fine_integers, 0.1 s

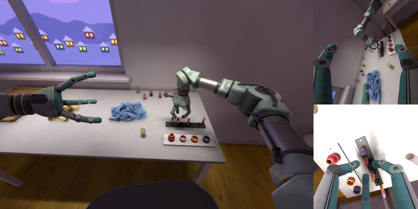R 590 -202 97, 0 1 -100, 47 -88 -1, 34, tips 0 -25 147, 22 13 146, -22 13 146. L 461 162 341, 34 -91 -23, -90 -25 -35, 142, tips 0 82 147, 71 -41 147, -71 -41 147. Base. Camera 111 -10 586, 77 -10 -64, -13 -99 0
59005,-20163,9705,-30394,-7534,34,3448,0,-2486,14662,2231,1270,14630,-2181,1262,14641,46136,16170,34096,14951,-15105,15353,14210,0,8200,14657,7111,-4103,14652,-7110,-4104,14652,0,0,0

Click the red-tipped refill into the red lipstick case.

58971,-20180,7970,-30394,-7534,35,920,0,-1654,14355,1239,737,14232,-1188,676,14242,46161,16158,34084,14957,-15094,15341,14210,0,8202,14656,7111,-4104,14652,-7111,-4105,14652,24,2,-1
